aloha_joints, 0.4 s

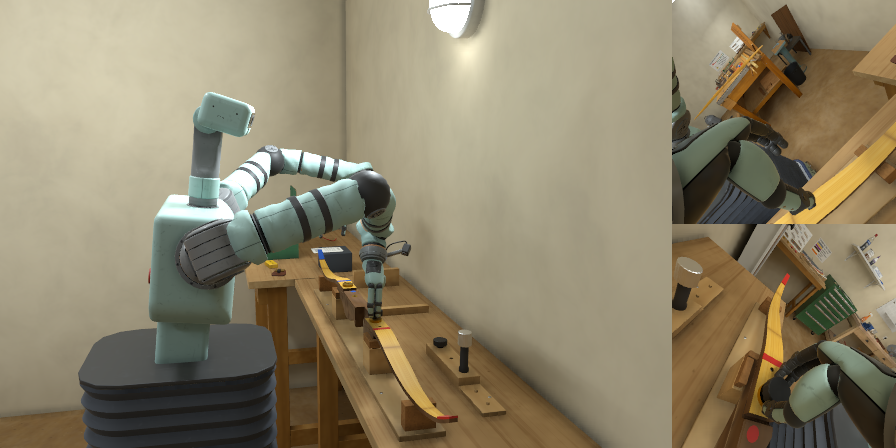R joints 116 23 -103 87 -105 126 -37, 417 -41 138, 0 -1 -100, -34 -94 1, 27, tips 12 19 104, 19 58 105, 4 59 105. L joints 116 83 -120 78 -119 149 -54, 410 476 218, 1 0 -100, 100 -1 1, 58, tips 13 -4 105, 17 -74 105, 3 -75 106. Torso joints 250. Base. Camera 82 -1308 583, 18 97 -18, 98 -19 -1
[2.022, 1.450, -2.096, 1.359, -2.081, 2.596, -0.935, 0.72, 0.013, -0.004, 0.105, 0.017, -0.074, 0.105, 0.003, -0.075, 0.106, 2.032, 0.404, -1.805, 1.514, -1.836, 2.193, -0.650, 0.33, 0.012, 0.019, 0.104, 0.019, 0.058, 0.105, 0.004, 0.059, 0.105, 0.250, 0.000, 0.000, 0.000]

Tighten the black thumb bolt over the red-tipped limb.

[2.020, 1.453, -2.095, 1.361, -2.080, 2.594, -0.934, 0.72, 0.013, -0.004, 0.105, 0.017, -0.074, 0.105, 0.003, -0.075, 0.106, 1.778, 0.524, -1.551, 1.375, -1.657, 2.207, 0.111, 0.15, 0.015, 0.038, 0.099, 0.017, 0.046, 0.102, 0.004, 0.053, 0.103, 0.250, 0.000, 0.000, 0.000]
